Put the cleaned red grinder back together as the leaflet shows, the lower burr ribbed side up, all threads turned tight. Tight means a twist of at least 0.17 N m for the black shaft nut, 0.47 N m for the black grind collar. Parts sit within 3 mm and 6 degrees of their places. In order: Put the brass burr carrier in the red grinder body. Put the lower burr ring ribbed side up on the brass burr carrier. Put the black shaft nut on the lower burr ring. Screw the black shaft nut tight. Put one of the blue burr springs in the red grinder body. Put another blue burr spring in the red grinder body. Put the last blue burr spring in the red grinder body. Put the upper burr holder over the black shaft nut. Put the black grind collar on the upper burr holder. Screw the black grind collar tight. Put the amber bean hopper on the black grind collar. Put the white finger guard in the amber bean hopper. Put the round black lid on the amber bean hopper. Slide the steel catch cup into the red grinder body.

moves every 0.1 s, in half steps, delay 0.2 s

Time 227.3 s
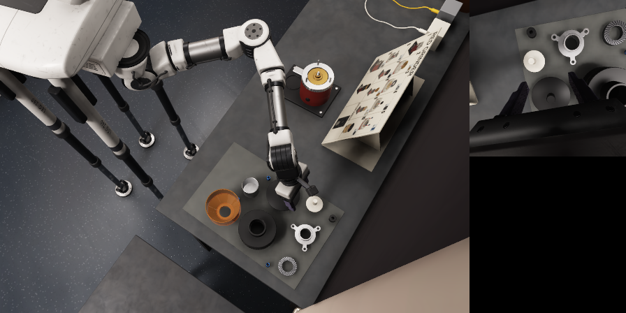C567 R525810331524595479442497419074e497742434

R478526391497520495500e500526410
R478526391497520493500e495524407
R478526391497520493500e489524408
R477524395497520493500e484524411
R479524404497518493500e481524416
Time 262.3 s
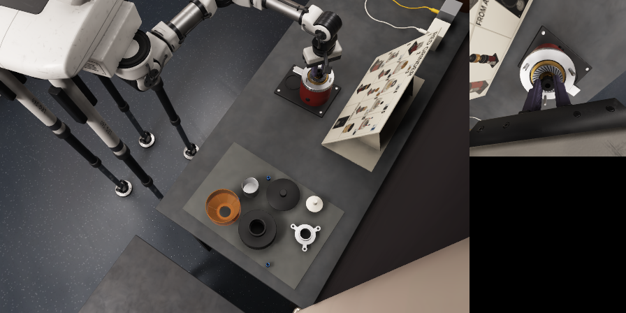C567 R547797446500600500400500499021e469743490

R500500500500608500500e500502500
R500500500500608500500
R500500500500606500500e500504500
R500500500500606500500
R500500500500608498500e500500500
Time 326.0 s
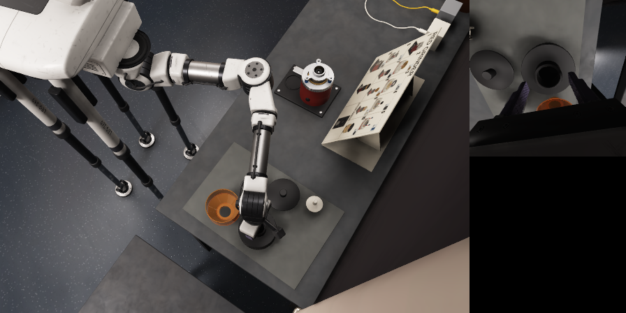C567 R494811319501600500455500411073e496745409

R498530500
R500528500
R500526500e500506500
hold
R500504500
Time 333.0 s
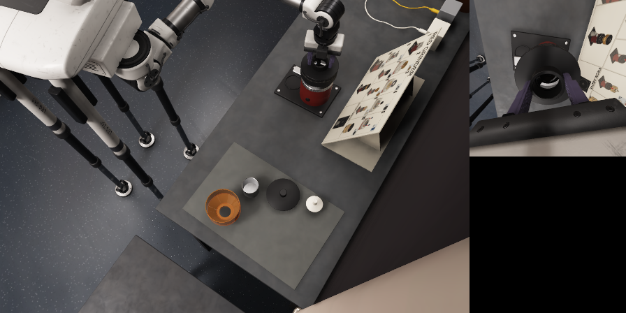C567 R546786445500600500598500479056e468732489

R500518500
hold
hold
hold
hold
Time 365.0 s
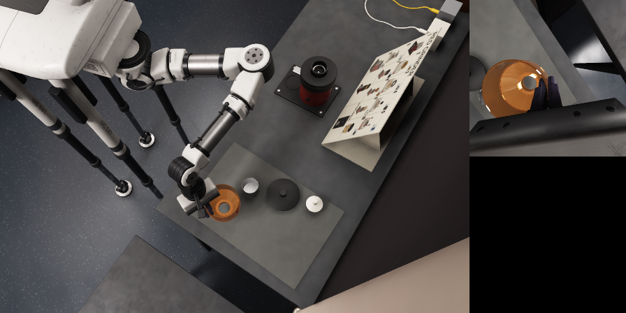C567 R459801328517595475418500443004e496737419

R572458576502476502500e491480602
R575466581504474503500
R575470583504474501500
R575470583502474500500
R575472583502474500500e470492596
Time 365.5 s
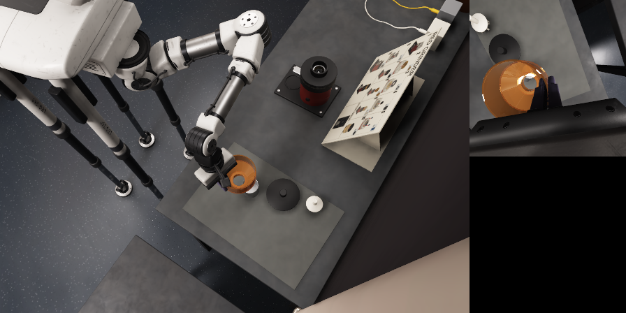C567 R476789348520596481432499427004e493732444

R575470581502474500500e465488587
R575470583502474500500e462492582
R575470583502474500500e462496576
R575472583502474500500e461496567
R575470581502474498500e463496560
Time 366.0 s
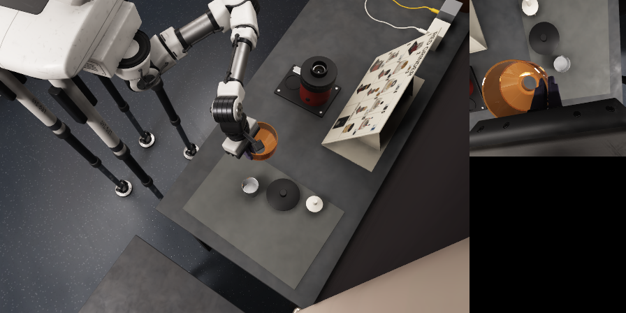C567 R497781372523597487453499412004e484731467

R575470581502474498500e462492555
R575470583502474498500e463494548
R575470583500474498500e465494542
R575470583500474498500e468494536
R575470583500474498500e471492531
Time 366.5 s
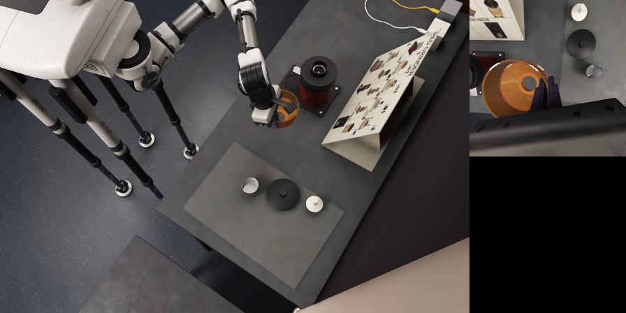C567 R516773394525596493474500403004e474730481

R575470583500474498500e475490523
R575470583501474496500
R575470583501474496500
R575468583501476496500e488490508
R575472581501476496500e491488504
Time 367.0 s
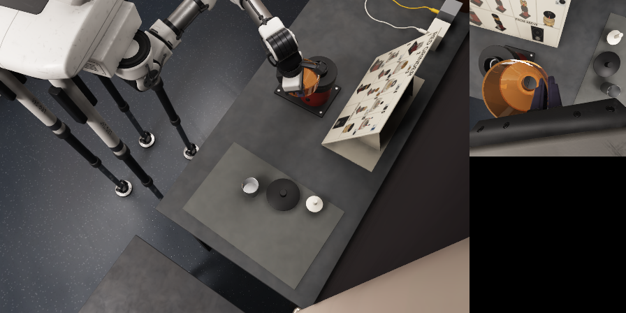C567 R533766414528596499495500400004e468729487

R570486576501476496500e495494503
R561504568501478496500e497504504
R540524545501486496500e499514506
R518534520500494498500e498518508
R505526503
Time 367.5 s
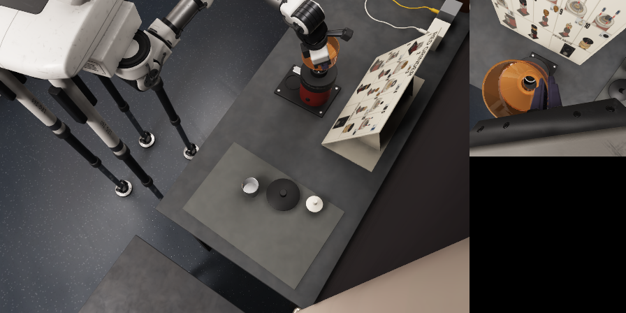C567 R549765432530595504514500401004e467729489

hold
hold
hold
R500508502
R499518504
R499524504
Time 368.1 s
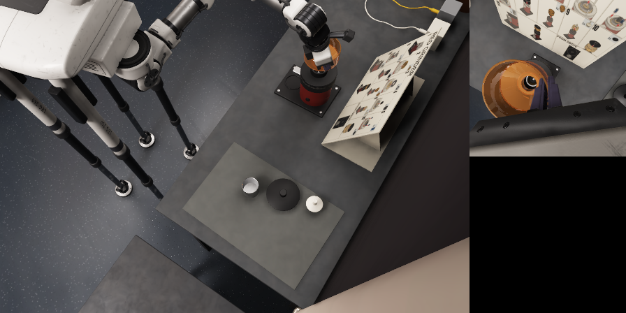C567 R549768432530595504514500401004e467731489

R498522502
R498520500
R500514500
R500508500
hold
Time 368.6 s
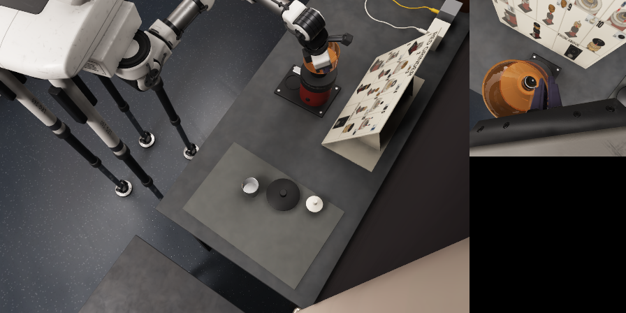C567 R549774433531595504514500401004e467734490

hold
R500500500500498500515
hold
hold
hold
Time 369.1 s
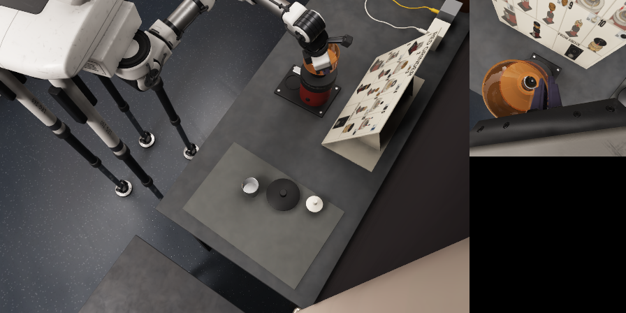C567 R550774433530595505515500401004e467734490

hold
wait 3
R500478500
R500454500e497476495
R497426493500502500500e499458487
R498418481500506500511e504456480
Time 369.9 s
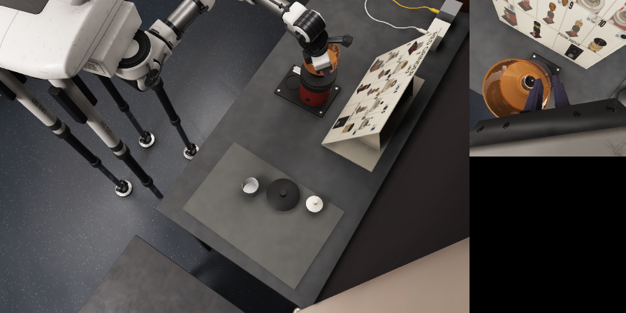C567 R549770433530595505515500401019e467732490

R495448448500512500500e518472471
R491494418500518500500e529496467
R490532402500522500500e536512467
R490550402498522500500e538522467
R490558402498520500500e538526465
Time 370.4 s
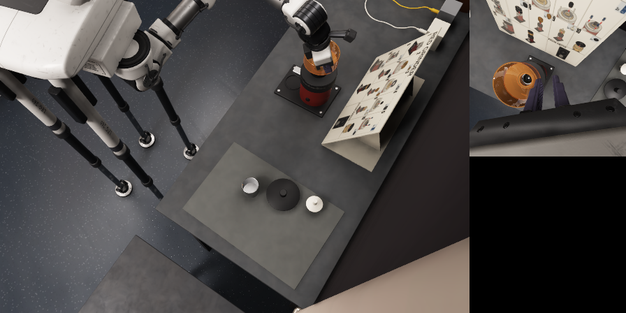C567 R548760421531595502505500400030e472727483

R490558404498520500500e536526463
R490558404498522500500e537526459
R490558404498522498500e535528458
R488556403498522498500e537530452
R490556404498522498500e535528448
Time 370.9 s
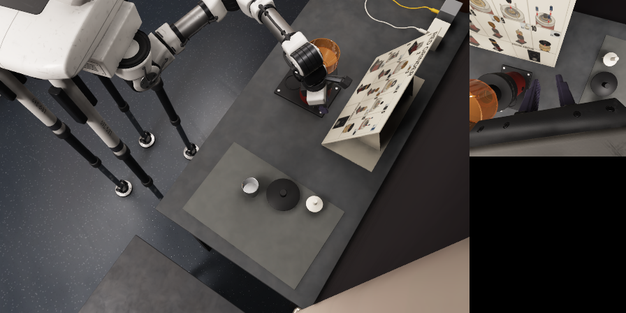C567 R546777393531595494484499401030e482734472

R490556404498522498500e534526444
R490556404498522498500e533528440
R490558404499520496500e532532437
R490558404499520496500e528530436
R490556404499520496500e524528436
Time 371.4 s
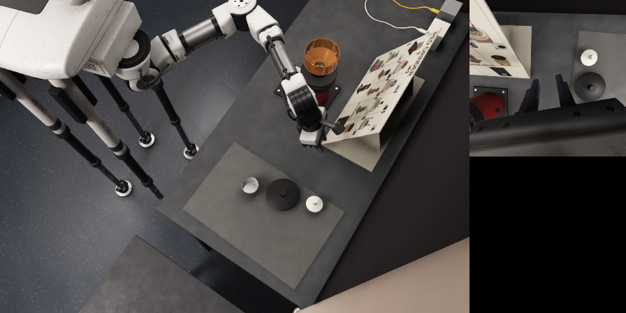C567 R544790370531594488467499406030e491741457

R489556406498522498500e523532431
R489552408499520496500e518528434
R489550416499518496500
R494546441499514496500
R499534467498508498500
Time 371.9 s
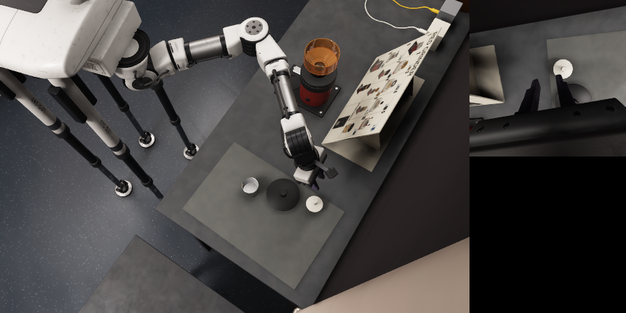C567 R541806343531593482449500414030e496749440

R499520487
hold
hold
R500500502
R500502502
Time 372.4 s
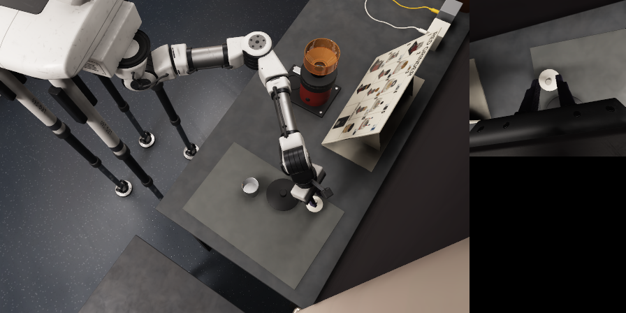C567 R540811339531593480446500416030e497752437

R500514502
R502526502
R502534502
R500532502e500508498
R500530502
R500526500
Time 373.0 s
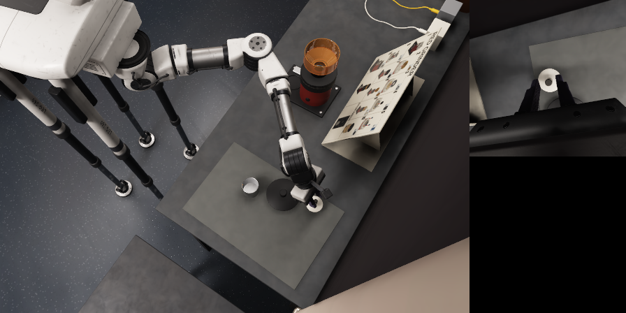C567 R541816339531593480446500416030e497755437

R500516500
hold
hold
R500500500500500500470
hold
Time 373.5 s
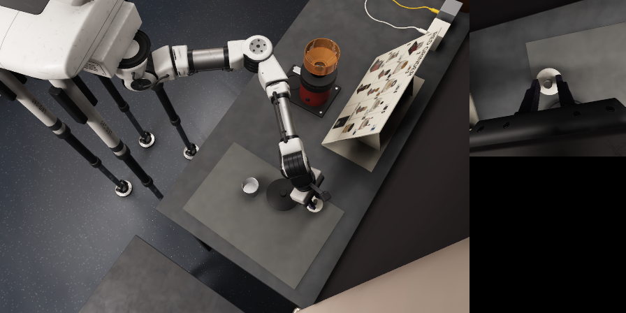C567 R541820340531593480446500416030e497756437

hold
hold
hold
hold
hold
hold
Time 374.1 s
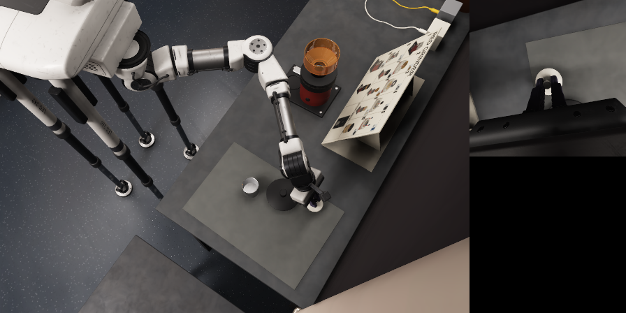C567 R541820340531593480446500416013e497756437

R499480504
R499458512500498500500
R504440540500492502500
R506434567502486502500
R507432585502484502500e484454568
R506432589502484502500
R506432589502482502500
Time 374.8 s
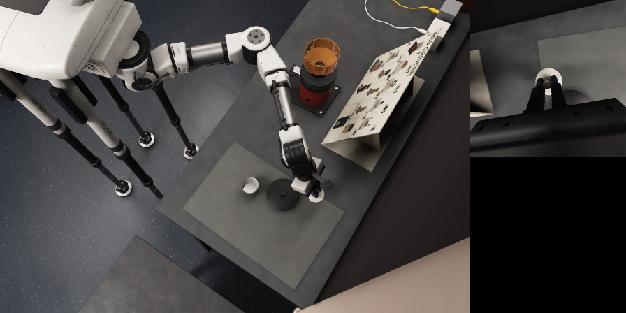C567 R541806352532593483453500412013e495749447

R508432590502482502500
R508432590502482502500e473462562
R507432591500482500500e468460563
R507432591500482500500e465462562
R505434591502482502500e464468554
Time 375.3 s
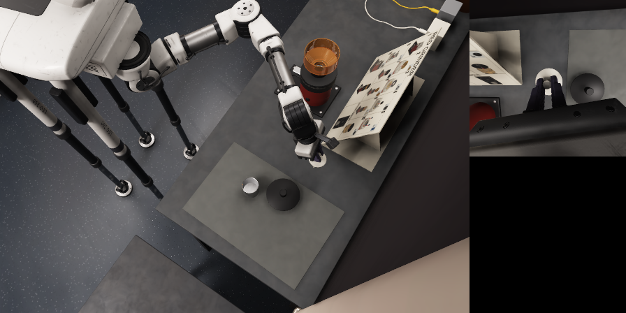C567 R543790373533594488466500406013e488739464

R508430588502484500500e463466549
R508432590502482500500e462466547
R508432590500482500500e460466545
R506432589500482500500
R506432589500482500500
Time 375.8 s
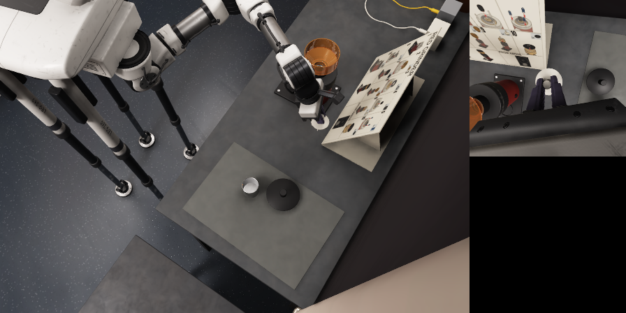C567 R544772396534594494482500402013e478731477

R508432590500482500500
R508432590500482498500e461472531
R507432591502482498500e460466526
R507432591502482498500e463468523
R507434591500482498500e465476521
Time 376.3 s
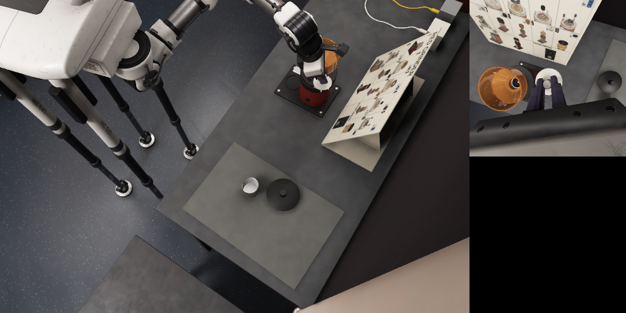C567 R545753422536593500499500400013e467724486

R507452593500482498500e464484523
R507480591500482498500e466496526
R505532564500488498500e475520530
R503580533500494500500e486542530
R502604511e493550525
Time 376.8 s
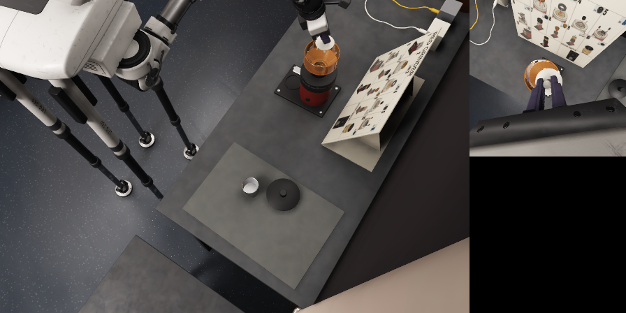C567 R547743443537593505513500401013e459722493

R502602502e494550521
R498578500e497538514
R498554498e498524508
R500526500e499512504
hold
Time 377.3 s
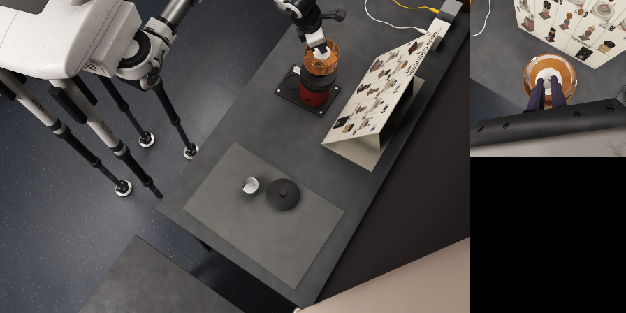C567 R547767446537593506515500401013e457732497

hold
R500500500
R500502500
R502510500
R502520500
R502526500
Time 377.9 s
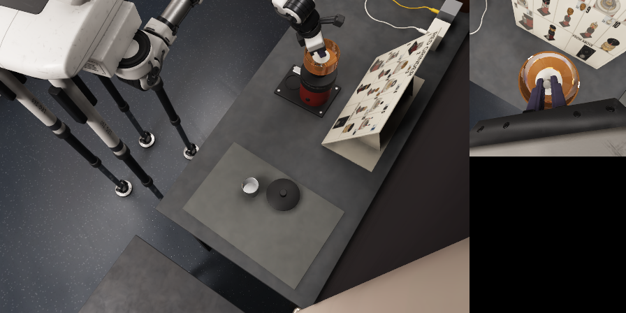C567 R547769446536593505515500401013e457734498

R500528500
R500528500
R500528500
R500522500
R500516500
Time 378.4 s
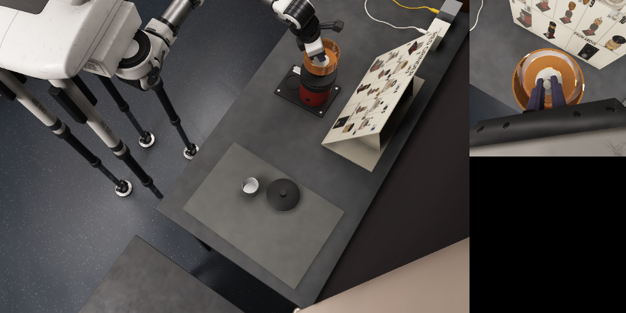C567 R547776446537593505515500401013e458738499

R500508500
hold
hold
R500502500500500500513
hold
hold
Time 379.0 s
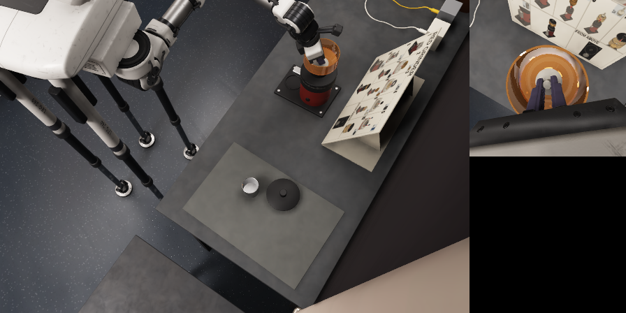C567 R547778446537593506514500401013e457739499

hold
hold
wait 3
R500478500e498484498
R500454500e499474496
R500426500e502462490
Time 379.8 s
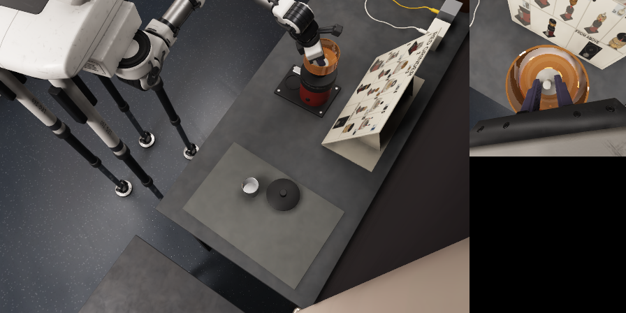C567 R547776446537593506515500401026e457738499

R498410498500500500512e503454486
R495404485500502500500e506450481
R489414465500508502500e511454478
R480460439500514502500e517476479
R472512419501518504500e522498482
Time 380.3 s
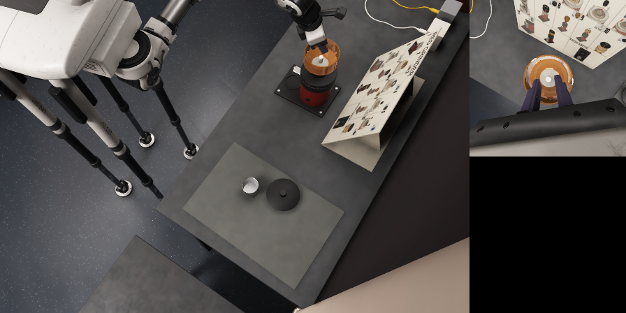C567 R546756443537593505512500401037e459727495

R470548410501520504500e526516485
R470558410502520502500e528518483
R469562412500520502500e530524482
R469562412500520502500e533526478
R469562412500520502500e536526475
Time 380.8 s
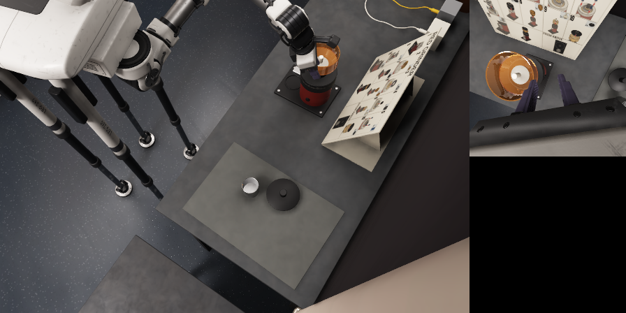C567 R538767418534594499493501400038e465729490

R469564412500520502500e537524471
R469562412500520502500e538522467
R471562412500520502500e538526465
R471560414500520502500e539526461
R469560414500520502500e540526455
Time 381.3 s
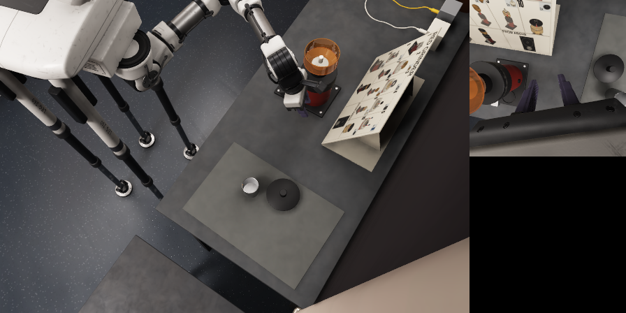C567 R532781397532594494477501403038e475735482

R469560412498520500500e538526453
R471560412498520500500
R469562414500520500500
R469562412500520500500
R469560412498520500500e534532438
